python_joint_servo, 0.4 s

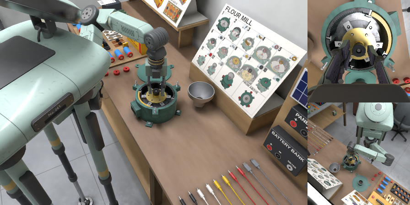R joints -37 112 61 133 55 94 -135, 452 -182 920, 0 0 -100, -53 85 0, 40. Torso joints 551. Base. Camera -224 -598 1651, 59 38 -71, 53 -85 0
arm.servo_j([-0.649, 1.953, 1.065, 2.329, 0.952, 1.640, -2.359])
arm.gripper.move(0.040)
torso.move(0.551)
base.move(0.000, 0.000, 0.000)

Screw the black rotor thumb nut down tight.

arm.servo_j([-0.650, 1.958, 1.066, 2.329, 0.949, 1.636, -2.540])
arm.gripper.move(0.000)
